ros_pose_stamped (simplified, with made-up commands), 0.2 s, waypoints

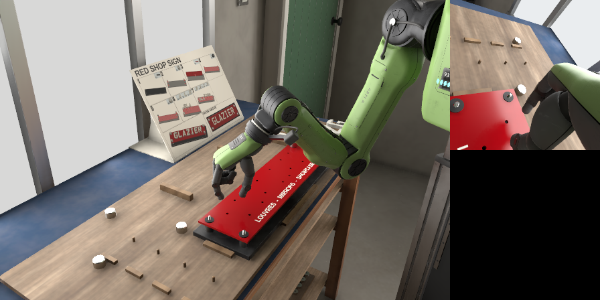R 474 -208 97, 0 0 -100, 97 -23 0, 19, tips 15 23 124, 15 71 125, 6 43 74, -10 41 66. Base. Camera 791 456 579, -37 -81 -45, -91 41 1
pose: {position: {x: 0.4744, y: -0.2085, z: 0.0973}, orientation: {x: -0.783, y: -0.622, z: 0.001, w: 0.000}}
gripper: {position: 0.0192}
thumb: {thumb_x: 0.0147, thumb_y: 0.0228, thumb_z: 0.1241}
index: {index_x: 0.0149, index_y: 0.0709, index_z: 0.1253}
middle: {middle_x: 0.0063, middle_y: 0.0432, middle_z: 0.0740}
ring: {ring_x: -0.0101, ring_y: 0.0407, ring_z: 0.0658}
base: {forward: 0.0000, left: 0.0000, turn_left: 0.000}

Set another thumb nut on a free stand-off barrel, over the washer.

pose: {position: {x: 0.5598, y: -0.2282, z: 0.0955}, orientation: {x: -0.783, y: -0.622, z: 0.002, w: 0.000}}
gripper: {position: 0.0193}
thumb: {thumb_x: 0.0149, thumb_y: 0.0228, thumb_z: 0.1240}
index: {index_x: 0.0150, index_y: 0.0705, index_z: 0.1254}
middle: {middle_x: 0.0063, middle_y: 0.0433, middle_z: 0.0737}
ring: {ring_x: -0.0101, ring_y: 0.0407, ring_z: 0.0654}
base: {forward: 0.0002, left: 0.0000, turn_left: 0.001}
